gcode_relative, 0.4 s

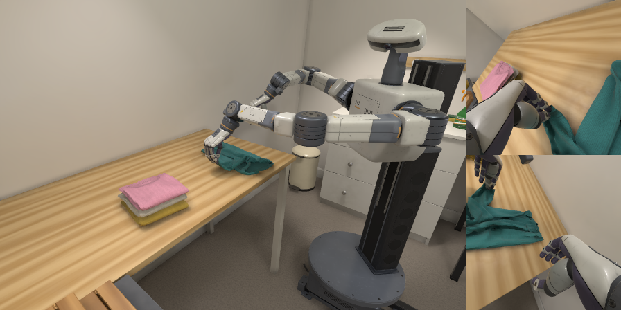R 479 -328 915, 0 0 -100, 100 -9 0, 44, tips 15 17 124, 21 76 126, 4 77 125, -12 77 122, -28 78 109. L 698 -72 836, -7 -1 -100, -98 -20 7, 0, tips 14 -41 124, 22 -51 126, 3 -50 125, -13 -47 121, -28 -49 109. Base. Camera 718 918 1315, -9 -90 -42, -100 9 1

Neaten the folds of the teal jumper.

T1 G91 G1 X0.0 Y0.0 Z0.0 A0.0 B0.0 C0.0 S44.2
T2 G91 G1 X-20.2 Y-17.9 Z57.7 A-1.7 B6.9 C3.8 S0.0
